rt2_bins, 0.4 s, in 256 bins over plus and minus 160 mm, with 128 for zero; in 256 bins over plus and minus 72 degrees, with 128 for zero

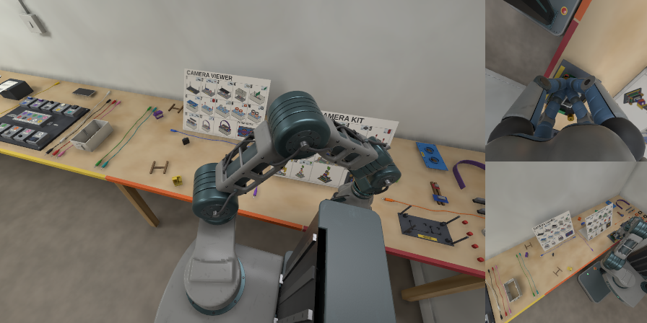R -281 -306 77, 0 0 -100, -24 -97 0, 2, tips 0 -11 158, 11 0 159, 0 11 159, -11 0 159. Base. Head -74 50. Camera -40 89 749, 17 -61 -77, -96 -27 0

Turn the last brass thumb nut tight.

0 128 128 128 128 128 217 255 128 128 128 128 128 128 128 128 127 127 128 128 128 128 128 128 128
